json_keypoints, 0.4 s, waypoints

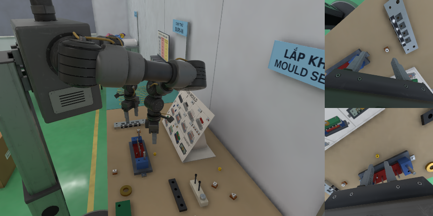R 403 -77 109, -1 -1 -100, -60 -80 1, 30. L 401 163 130, 1 0 -100, 92 39 1, 74. Base. Camera -53 -774 728, 52 72 -46, 81 -59 0
{"right": {"points": [403.7, -76.3, 229.1, 417.6, -57.2, 108.8, 387.7, -97.0, 109.3]}, "left": {"points": [399.9, 162.6, 249.9, 444.3, 181.1, 130.4, 358.0, 144.1, 129.5]}, "base": [0.0, 0.0, 0.000]}

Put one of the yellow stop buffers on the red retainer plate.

{"right": {"points": [406.0, -70.6, 172.4, 420.6, -51.0, 52.3, 390.7, -90.8, 52.5]}, "left": {"points": [430.5, 248.5, 247.5, 456.0, 288.5, 127.7, 405.7, 209.1, 127.3]}}
